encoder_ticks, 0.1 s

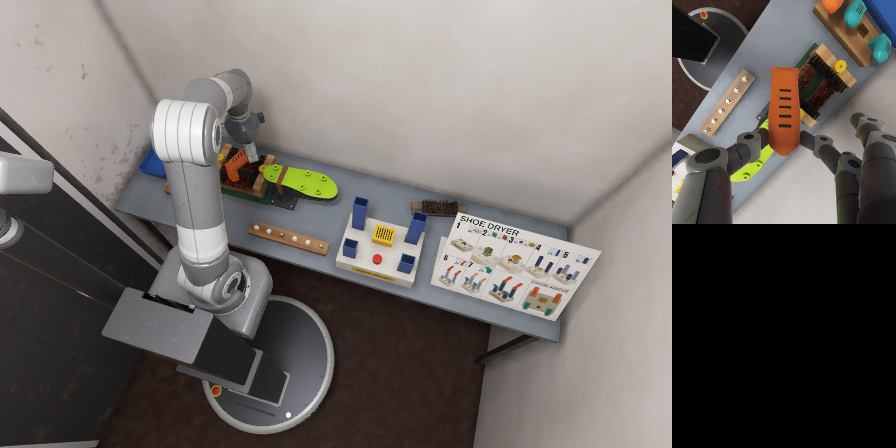R joints 12 15 27 118 -20 54 -33, 510 111 312, 4 5 -100, 80 60 6, 34, tips 0 -30 175, 30 95 176, 0 28 177, -30 95 176. Torso joints 862. Base. Camera -163 -384 1368, 42 13 -90, 29 -96 -1
2180,2214,2353,3388,1818,2664,1676,34,0,-30,175,30,95,176,0,28,177,-30,95,176,862,0,0,2048

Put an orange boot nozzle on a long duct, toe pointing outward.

2270,2181,2348,3400,1836,2700,1457,20,0,-1,164,30,96,176,0,-16,156,-30,95,176,862,0,0,2048
